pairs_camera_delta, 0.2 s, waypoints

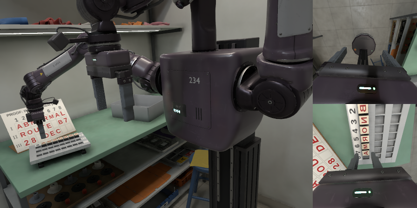R -538 145 988, 11 96 25, 55 15 -82, 38. L -92 11 448, 9 96 27, -63 -16 76, 110. Base. Camera 469, -8 -96 -27

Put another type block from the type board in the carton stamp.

R: position x=+8 y=-25 z=+14 rotation rx=+0.0 ry=+0.0 rz=-0.1 | L: position x=+0 y=-1 z=+0 rotation rx=+0.0 ry=+0.0 rz=+0.1 | base forward=+0 left=+0 turn_left=+0.0
